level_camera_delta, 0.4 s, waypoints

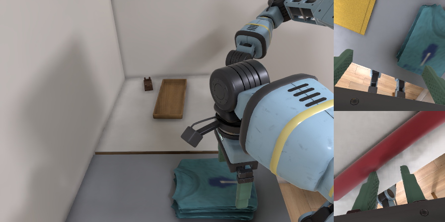R 220 624 903, 0 100 0, 48 0 88, 36. L 96 427 386, 0 100 0, -11 0 99, 110. Base. Camera 656, -4 56 83, 100 8 0

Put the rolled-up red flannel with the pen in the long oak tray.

R489484501500550499510 L500500500 B500500500
